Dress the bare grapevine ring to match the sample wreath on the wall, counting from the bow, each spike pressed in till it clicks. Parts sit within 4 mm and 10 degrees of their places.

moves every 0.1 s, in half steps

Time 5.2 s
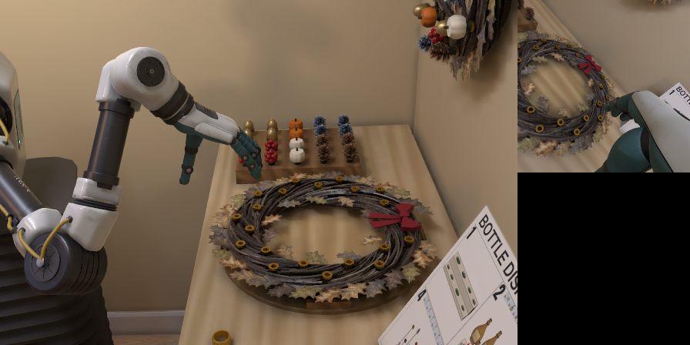C529 R481622477500600500597500523096t515488623i521606624m504606625r487607622l472604602e421639441

R499496503
R497492503
R496480502e497486497
R496466502e495474503
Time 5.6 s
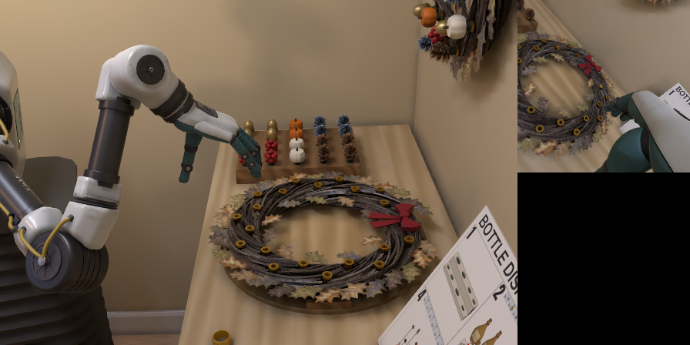C529 R480621476500600500597500523096t515488623i521606624m504606625r487607622l472604602e422638442

R496452502501500497500e491460504
R494442501e494454505
R489424501500500496500e499444503
R489418501500500496500e498438501
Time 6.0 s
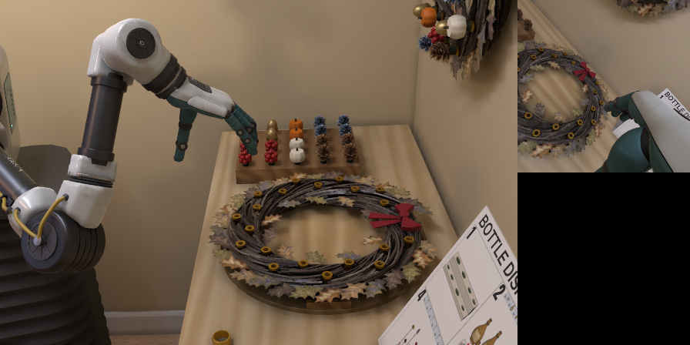C529 R479609476502600501597498523096t515488623i521606624m504606625r487607622l472604602e422630443

R489420501500500496500e492438497
R489426501500500496500e488438492
R489428501500500496500e488438492
R490424502500500496500e490438492
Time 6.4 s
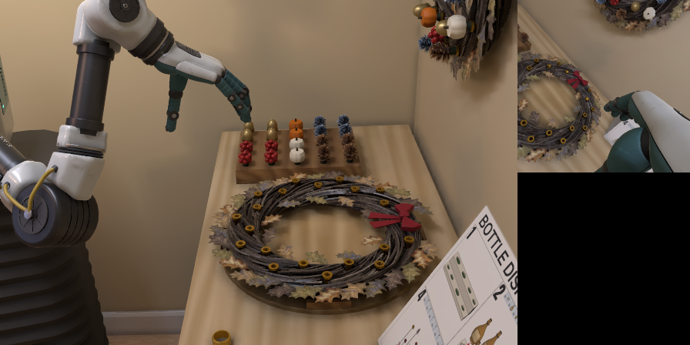C529 R478595476505600501597495523096t515488623i521606624m504606625r487607622l472604602e421618444

R490428502500500496500e490440492
R490428502e490438492
R492430502501500497500e489440490
R492432502501500497500e490440492
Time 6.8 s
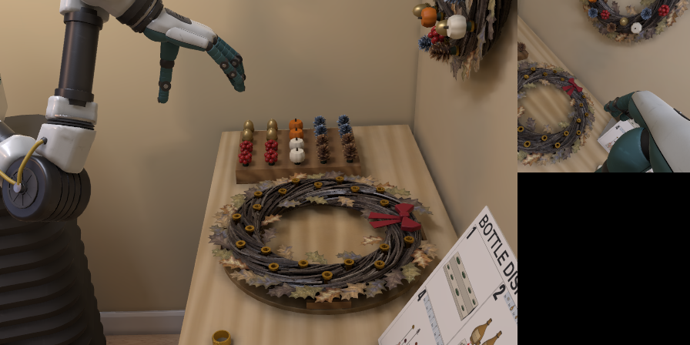C529 R476582475507600502597493523096t515488623i521606624m504606625r487607622l472604602e420607444

R494432501e490440492
R493434503499500498500e490440492
R495438503499500498500e490444492
R495448504e483446486
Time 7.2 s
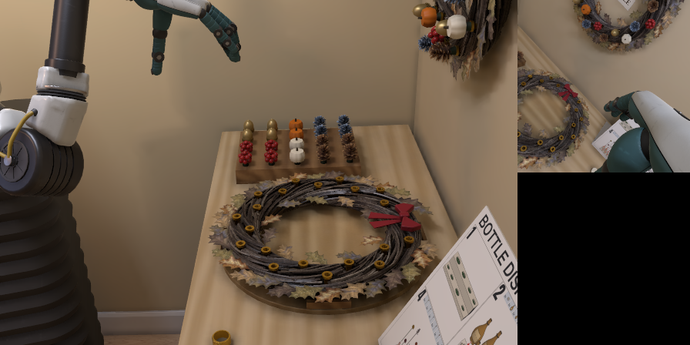C529 R475571475509600502597491523096t515488623i521606624m504606625r487607622l472604602e420596444

R497464503e483462483
R497480503
R499494503500500500500
R499496503
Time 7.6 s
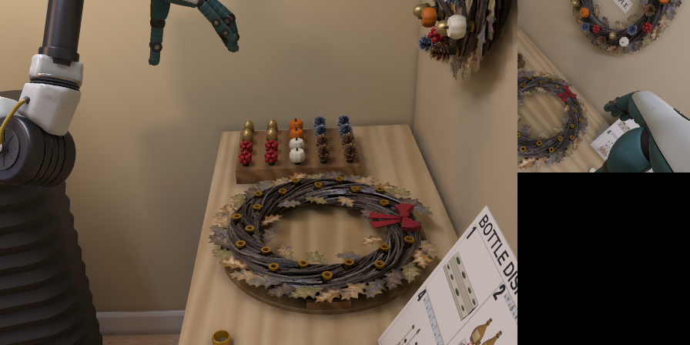C529 R475568475509600502597491523096t515488623i521606624m504606625r487607622l472604602e418591443

hold
hold
hold
hold
Ri501500500r500494501l500499500
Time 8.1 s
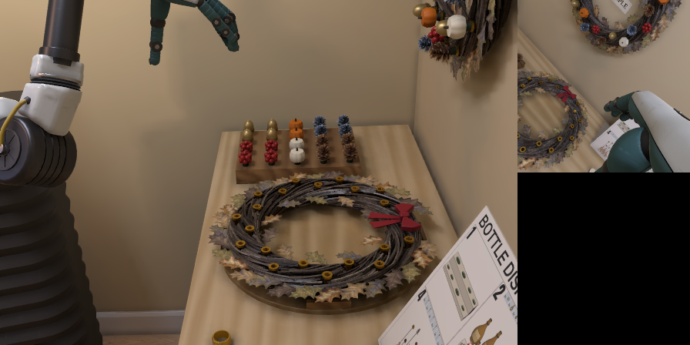C529 R475568475509600502597491523096t515488623i521606624m504606625r487607622l472604602e418591443

Ri502500500m501500500r500467498l502482507
Rm502500500r502438474l505451500
Ri502500500m502500500r502443453l507437475
Rr503467451l505454453
